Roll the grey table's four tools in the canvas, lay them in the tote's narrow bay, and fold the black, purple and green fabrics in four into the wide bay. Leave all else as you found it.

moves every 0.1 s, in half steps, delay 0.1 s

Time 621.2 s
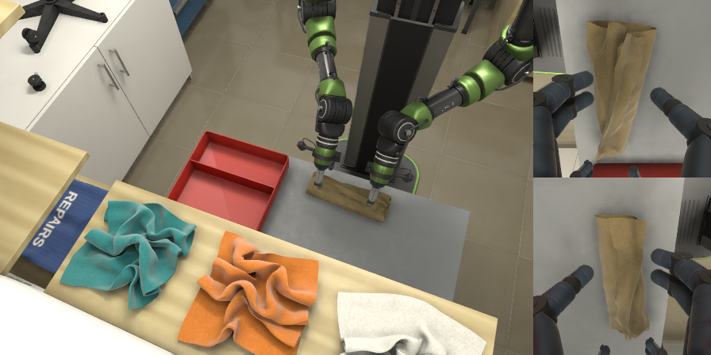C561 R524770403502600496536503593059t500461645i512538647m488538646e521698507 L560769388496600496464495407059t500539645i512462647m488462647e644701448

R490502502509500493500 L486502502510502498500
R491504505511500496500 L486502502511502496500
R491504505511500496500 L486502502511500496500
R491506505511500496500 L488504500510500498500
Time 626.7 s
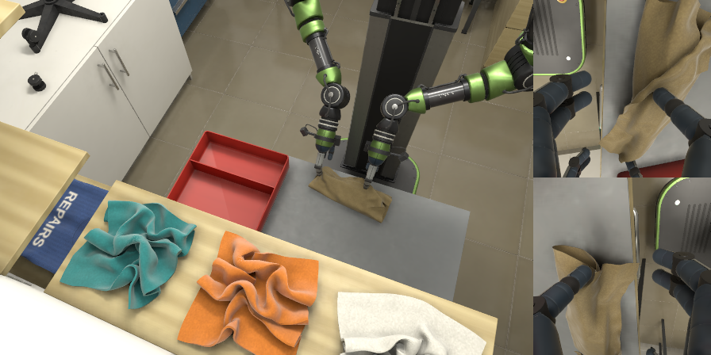C561 R526786423496597477536523590062t500460645i512539647m488539646e509691521 L561780408488597479466476409063t500541645i512461647m488461647e654699441

R503510505487500504500 L505520509489500504500
R502508502490502502500 L505516505494500501500t500496501
L500508502498500502500
Lt500499500
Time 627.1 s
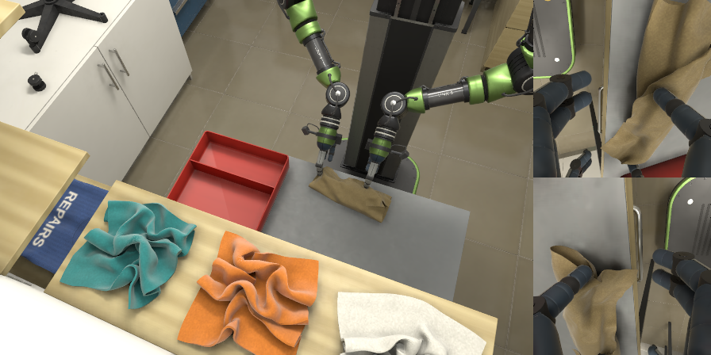C561 R526788424493595469536531588062t500460645i512539647m488539646e503691519 L562783410485594471467467412063t500541645i512461647m488461647e653699438

hold
hold
hold
hold
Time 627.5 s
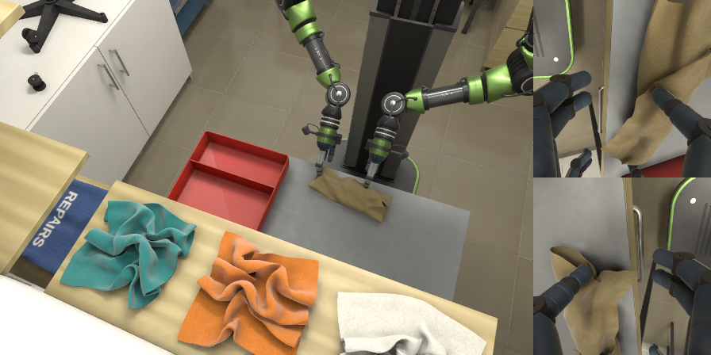C561 R526788424493595468536532588062t500460645i512539647m488539646e503691519 L562784410484594470467467412061t500540646i512461647m488461647e653699438

R502498498
hold
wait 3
R494496501 L502492502502500498500
R489494504 L504482503507500497500
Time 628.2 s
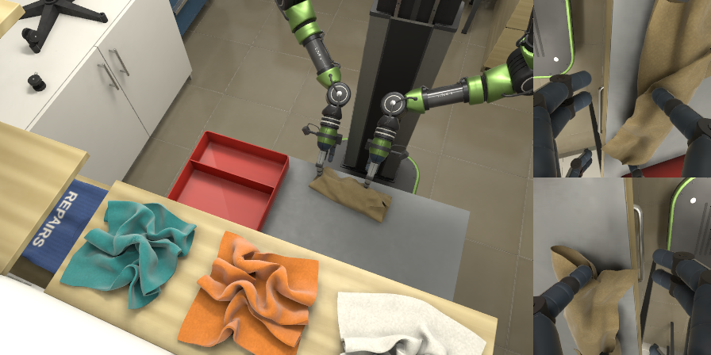C561 R526788424493595468536532588062t500460645i512539647m488539646e503691518 L562784410484594471467467412061t500540646i512461647m488461647e653699438

R483486508 L507472497513500494500
R481480507502498498500 L508466489517500492500
R481474505505500497500 L509464483519500493500
R483472504507500495500 L509464479521500493500
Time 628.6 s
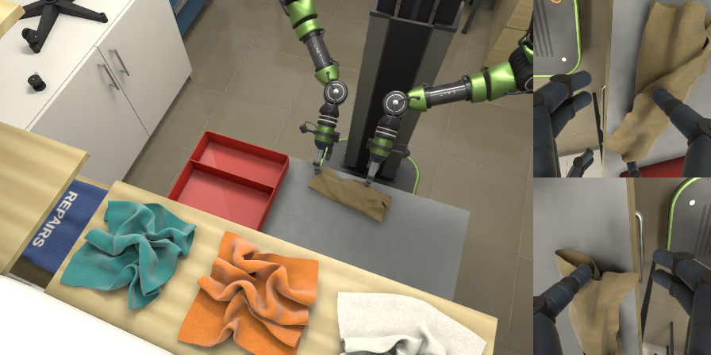C561 R524786425493595469536531588062t500460645i512539647m488539646e505690522 L562780409487596477466474410061t500540645i512461647m488461647e655698440

R486470500509500493500 L510466475521502493500
R487468494509498493500 L508468471521502493500
R489466490509498495500 L507476465521502493500
R492466489509500495500 L506482460521500493500
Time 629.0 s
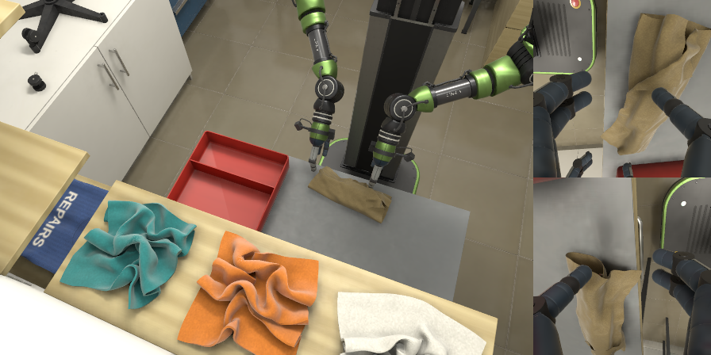C561 R521781425497596474537525589062t500460645i512539647m488539646e514688528 L564774405492599490465488407061t500540645i512461647m488461647e656698446

R492468487511500496500 L506488456519500495500
R492468487511500494500 L506490456519500495500
R492468485511498494500 L507492454519502495500
R496470483511498496500 L506494456519502493500
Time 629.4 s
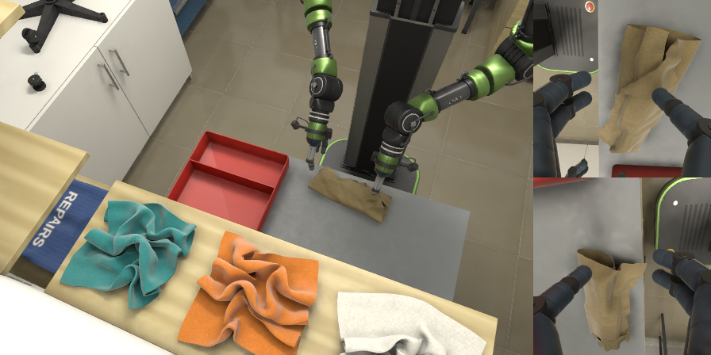C561 R519775423500598479538519591062t500460645i512539647m488539646e521688529 L565771399496600503464501407061t500540645i512461647m488461647e650699450

R499472480511498496500 L506498456517502494500
R504474476510498498500 L504502458517500494500
R506478475512498498500 L502510458515500496500
R508480475512498498500 L500512460511500496500
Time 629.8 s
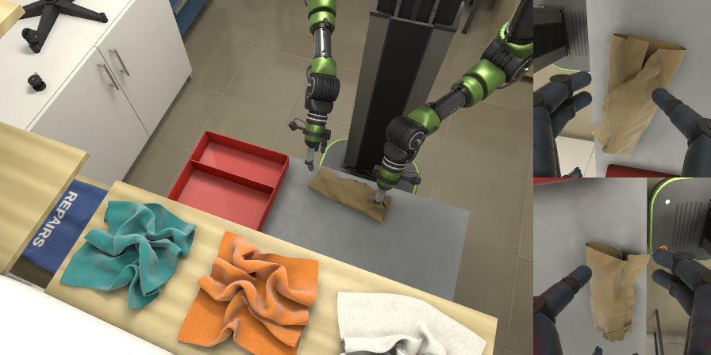C561 R519770420504599486537512592062t500460645i512539647m488539646e525690526 L566771391499599514463513408061t500540645i512461647m488461647e642701450

R507482479 L501514468509500495500
R506486485506500499500 L500510476
R503492492
L501502496
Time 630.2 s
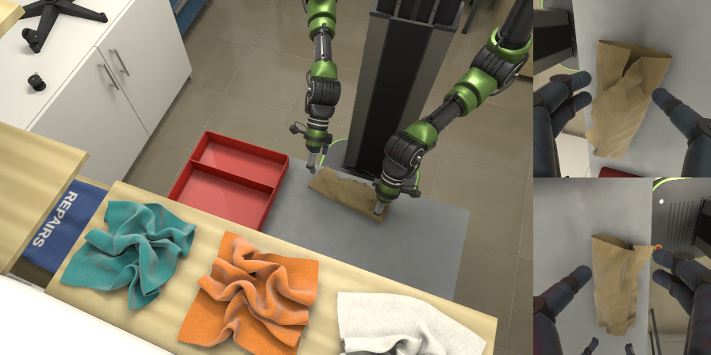C561 R520767416505600492536506593062t500460645i512539647m488539646e525693521 L566773385502598521464520409061t500540645i512461647m488461647e635702446

hold
hold
L498502502
L493506503
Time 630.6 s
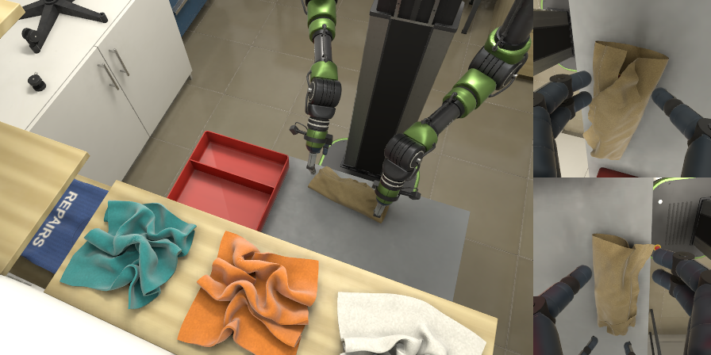C561 R520767415505600492536505593062t500460645i512539647m488539646e524693520 L566773384502598521464520409061t500540645i512461647m488461647e634702446

L490510502500500498500
L487512504
L487514504500500498500
L487514506
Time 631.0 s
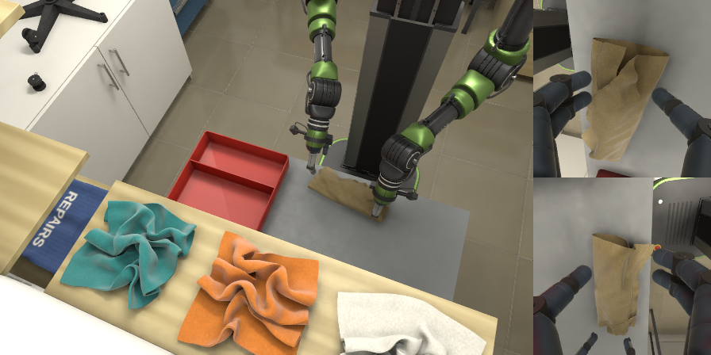C561 R520767415505600492536505593062t500460645i512539647m488539646e524693520 L564775384503598521464520409061t500540645i512461647m488461647e633702445

L491516507
L493516507
L495516509498500500500
L498514512
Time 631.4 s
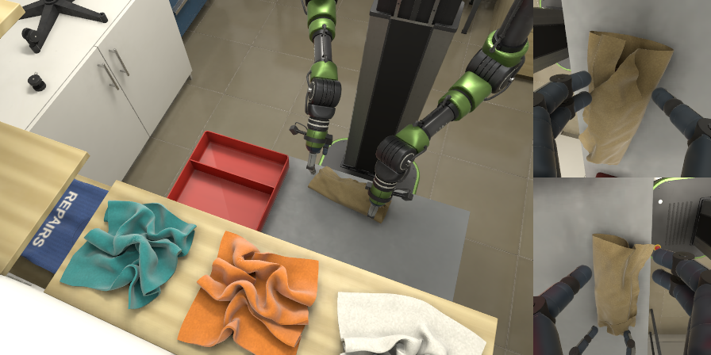C561 R520767415505600492536505593062t500460645i512539647m488539646e524693520 L562778385503598521464521409061t500540645i512461647m488461647e632702443

L502510514
L508506517
L509502520
L511498520
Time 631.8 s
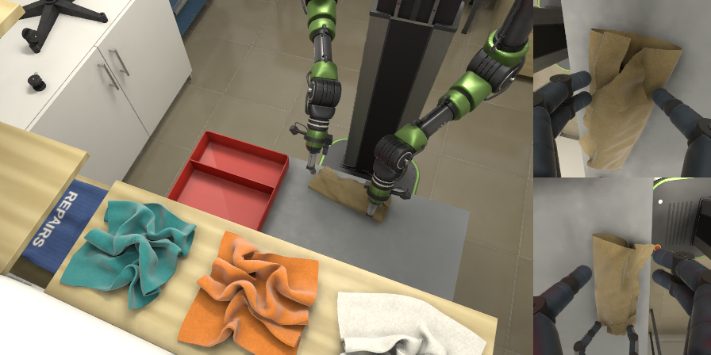C561 R520767415505600492536505593062t500460645i512539647m488539646e524693520 L562780388504598520464520409061t500540645i512461647m488461647e633702444

L511496520
L512494518
L512492518
L512490516498500500500
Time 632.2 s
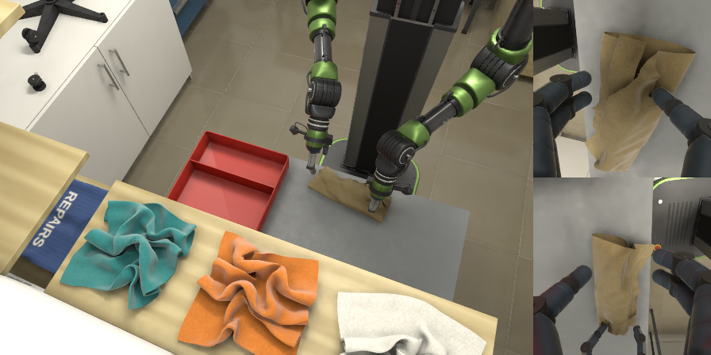C561 R520767415505600492536505593062t500460645i512539647m488539646e524693520 L564780391504598520464520409061t500540645i512461647m488461647e636702446

L512488516494500501500
L512488514492500503500
L510488512491500505500
L507490509493500503500
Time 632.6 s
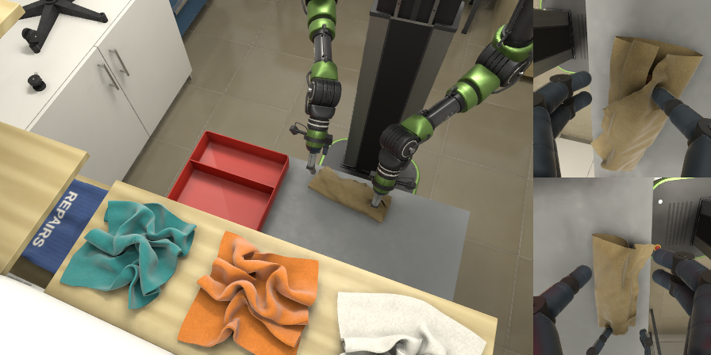C561 R520767415505600492536505593062t500460645i512539647m488539646e524693520 L566778393503599517464517408061t500540645i512461647m488461647e640701448

hold
L502498502
hold
hold
hold
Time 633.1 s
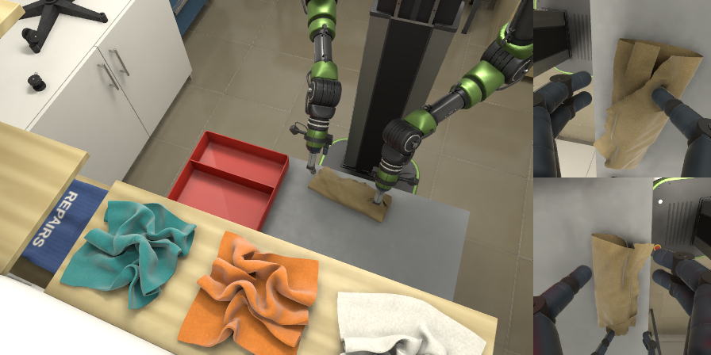C561 R520767415505600492536505593062t500460645i512539647m488539646e524693520 L567777394502599514464514408062t500540645i512461647m488461647e643701449

L504494501
L506486501
L508478497
L513476494
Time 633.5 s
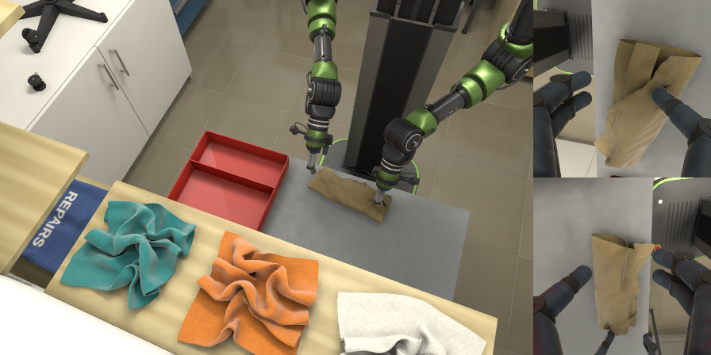C561 R520767415505600492536505593062t500460645i512539647m488539646e524693520 L567775394502599514464514408062t500540645i512461647m488461647e643701450

L516478486
L517482482502500500500
L512486475504500499500
L508492471506500499500
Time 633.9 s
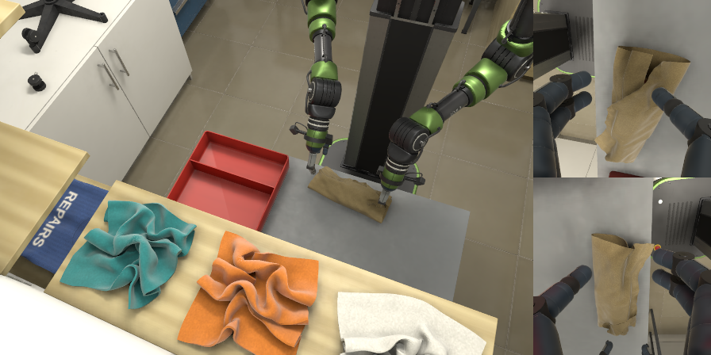C561 R520767415505600492536505593062t500460645i512539647m488539646e524693520 L570772392501599515464514408062t500540645i512461647m488461647e643700451

L503500466507500497500
L499504467
L493508469505500497500
L492512473504500499500
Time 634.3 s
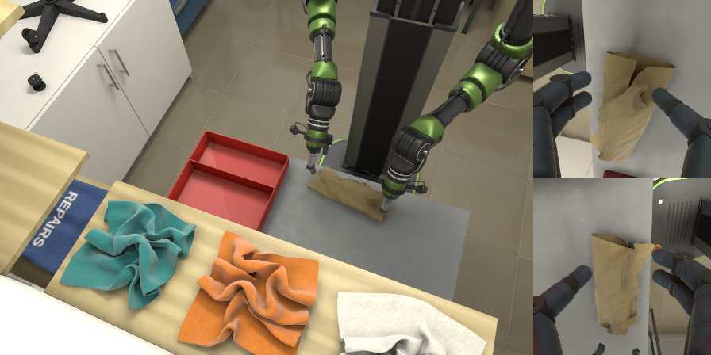C561 R520767415505600492536505593062t500460645i512539647m488539646e524693520 L570772386503598518464518408062t500540645i512461647m488461647e639701450

L491518478
L492524489
L493524495
L494518499
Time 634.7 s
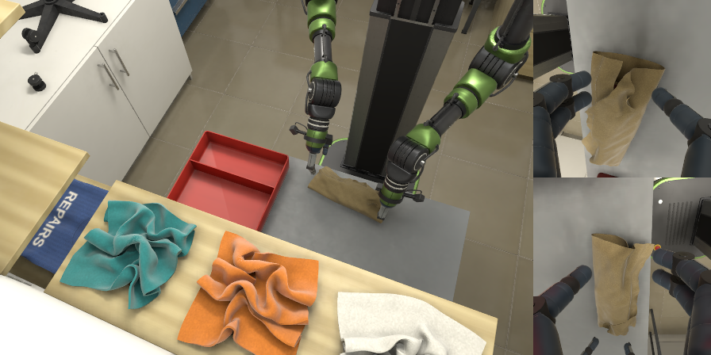C561 R520767415505600492536505593062t500460645i512539647m488539646e524693520 L568775383503598520464520409062t500540645i512461647m488461647e635702446

L496510499
L498504500500500500500
hold
hold
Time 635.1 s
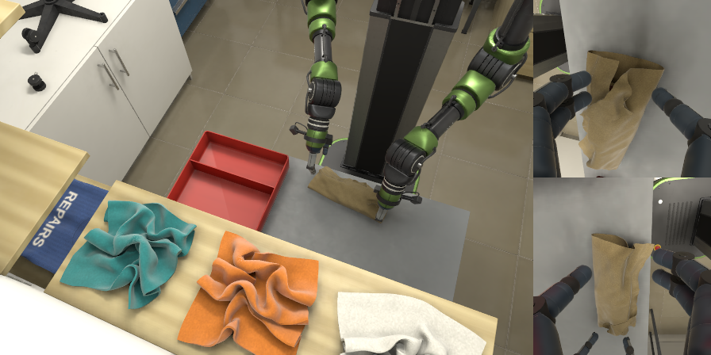C561 R520767415505600492536505593062t500460645i512539647m488539646e524693520 L568777382504598520464520409062t500540645i512461647m488461647e634702445

L497500504
L493502505
L489504506
L485504508
L482506510
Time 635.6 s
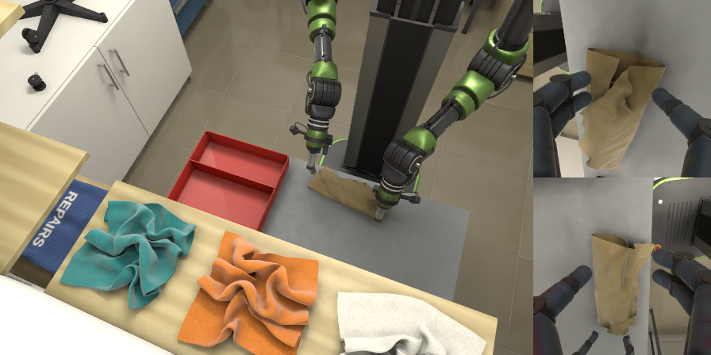C561 R520767415505600492536505593062t500460645i512539647m488539646e524693520 L567777383504598520464520409062t500540645i512461647m488461647e633702445

L482506512
L484508512
L486510514
L489510517
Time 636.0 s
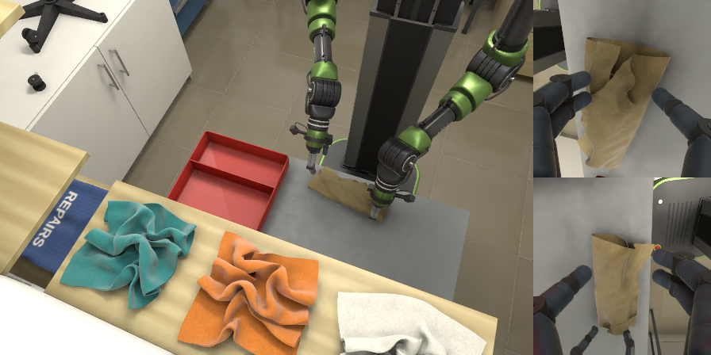C561 R520767415505600492536505593062t500460645i512539647m488539646e524693520 L564779385504598520464520409062t500540645i512461647m488461647e632702444

L493508517
L499506520
L505504521
L507502521
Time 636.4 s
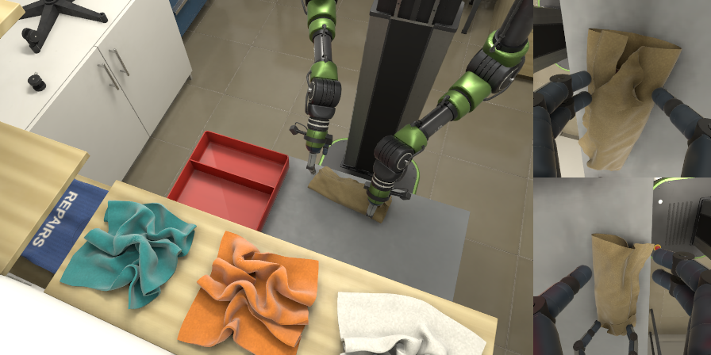C561 R520767415505600492536505593062t500460645i512539647m488539646e524693520 L562780387504598520464520409062t500540645i512461647m488461647e633702444

L509500524
L507496521
L507492519
L506492515
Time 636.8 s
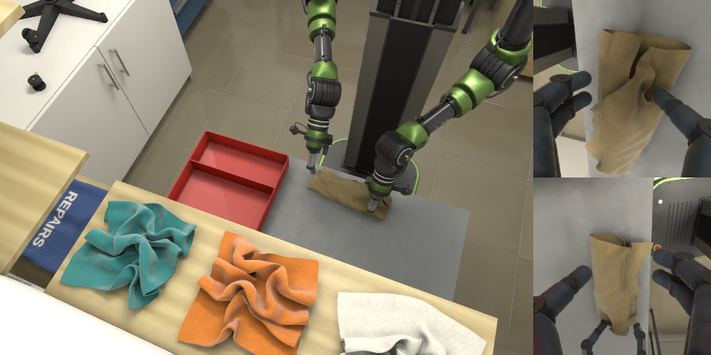C561 R520767415505600492536505593062t500460645i512539647m488539646e524693520 L563781391504598520464520409062t500540645i512461647m488461647e635702445

L504494513
L503496508
hold
hold
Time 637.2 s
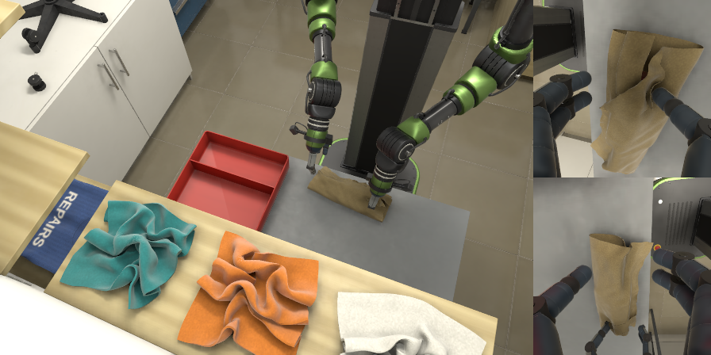C561 R520767415505600492536505593062t500460645i512539647m488539646e524693520 L564779393503598520464520409062t500540645i512461647m488461647e637702446

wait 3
L500496502
L501492504
L503488507498500500500
L505486509494500501500
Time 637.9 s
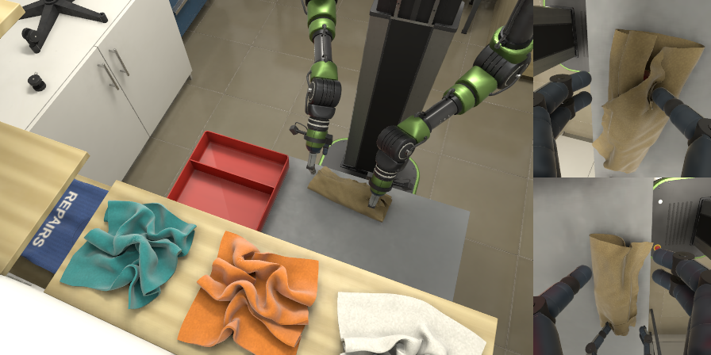C561 R520767415505600492536505593062t500460645i512539647m488539646e524693520 L564779394504598520464520409062t500540645i512461647m488461647e638702446

L506488511489500504500
L510490514485500506500
L512494516485500506500
L512496518485500506500
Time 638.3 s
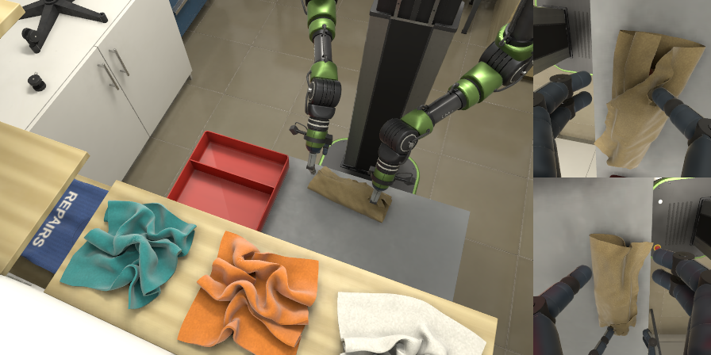C561 R520767415505600492536505593062t500460645i512539647m488539646e524693520 L565777396501599513464513408062t500540645i512461647m488461647e642701448

L512498518485498506500
L512500518485498506500
L512502516485500506500
L512504516485500506500
